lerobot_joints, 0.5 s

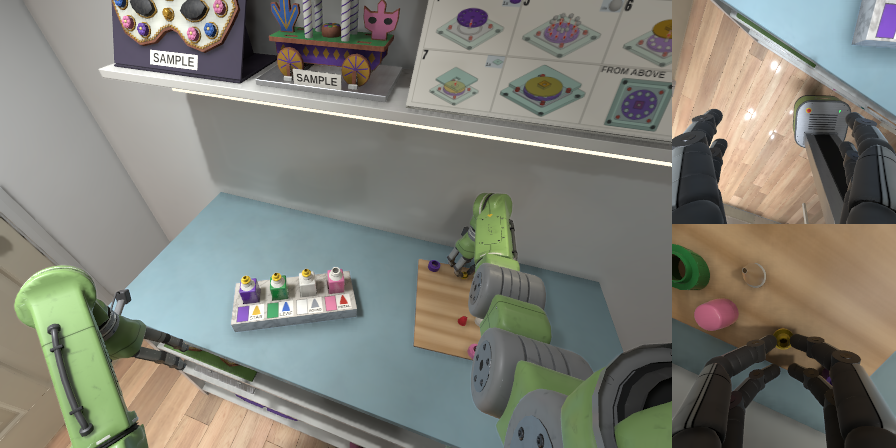R joints 31 46 12 28 147 104 20, 585 -500 35, 1 0 -100, -11 99 -1, 13, tips 19 -14 147, 18 14 148, -18 12 147, -18 -12 147. L joints 23 -37 89 66 73 -163 140, 395 333 166, 0 0 -100, 0 -100 0, 126, tips 18 74 147, 18 -74 147, -18 -74 147, -18 74 147. Torso joints 801. Base. Head -10 45. Camera 114 -15 780, 70 -12 -71, -17 -99 0
{"right_j1.pos": 30.9, "right_j2.pos": 45.7, "right_j3.pos": 12.5, "right_j4.pos": 28.5, "right_j5.pos": 147.3, "right_j6.pos": 104.1, "right_j7.pos": 20.2, "right_grip.pos": 10, "right_thumb_x.pos": 18.5, "right_thumb_y.pos": -14.4, "right_thumb_z.pos": 147.1, "right_index_x.pos": 18.4, "right_index_y.pos": 14.1, "right_index_z.pos": 147.6, "right_middle_x.pos": -18.4, "right_middle_y.pos": 11.6, "right_middle_z.pos": 146.9, "right_ring_x.pos": -18.4, "right_ring_y.pos": -12.3, "right_ring_z.pos": 146.6, "left_j1.pos": 23.4, "left_j2.pos": -36.7, "left_j3.pos": 88.9, "left_j4.pos": 65.6, "left_j5.pos": 73.2, "left_j6.pos": -162.9, "left_j7.pos": 139.8, "left_grip.pos": 100, "left_thumb_x.pos": 18.4, "left_thumb_y.pos": 74.0, "left_thumb_z.pos": 146.6, "left_index_x.pos": 18.4, "left_index_y.pos": -74.1, "left_index_z.pos": 146.5, "left_middle_x.pos": -18.4, "left_middle_y.pos": -74.1, "left_middle_z.pos": 146.5, "left_ring_x.pos": -18.4, "left_ring_y.pos": 74.1, "left_ring_z.pos": 146.5, "t1.pos": 800.7, "forward.pos": 0.0, "left.pos": 0.0, "turn_left.pos": 0.0, "pan.pos": -9.9, "tilt.pos": 44.9}

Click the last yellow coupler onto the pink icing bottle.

{"right_j1.pos": 30.8, "right_j2.pos": 43.2, "right_j3.pos": 16.4, "right_j4.pos": 30.1, "right_j5.pos": 145.3, "right_j6.pos": 108.3, "right_j7.pos": 18.3, "right_grip.pos": 0, "right_thumb_x.pos": 18.5, "right_thumb_y.pos": -2.9, "right_thumb_z.pos": 142.5, "right_index_x.pos": 18.4, "right_index_y.pos": -1.2, "right_index_z.pos": 140.9, "right_middle_x.pos": -18.4, "right_middle_y.pos": -0.3, "right_middle_z.pos": 140.7, "right_ring_x.pos": -18.4, "right_ring_y.pos": -1.2, "right_ring_z.pos": 141.4, "left_j1.pos": 23.5, "left_j2.pos": -36.7, "left_j3.pos": 88.9, "left_j4.pos": 65.6, "left_j5.pos": 73.3, "left_j6.pos": -162.9, "left_j7.pos": 139.7, "left_grip.pos": 100, "left_thumb_x.pos": 18.4, "left_thumb_y.pos": 74.0, "left_thumb_z.pos": 146.6, "left_index_x.pos": 18.4, "left_index_y.pos": -74.1, "left_index_z.pos": 146.5, "left_middle_x.pos": -18.4, "left_middle_y.pos": -74.1, "left_middle_z.pos": 146.5, "left_ring_x.pos": -18.4, "left_ring_y.pos": 74.1, "left_ring_z.pos": 146.5, "t1.pos": 800.6, "forward.pos": 0.1, "left.pos": 0.1, "turn_left.pos": 0.0, "pan.pos": -9.9, "tilt.pos": 44.9}
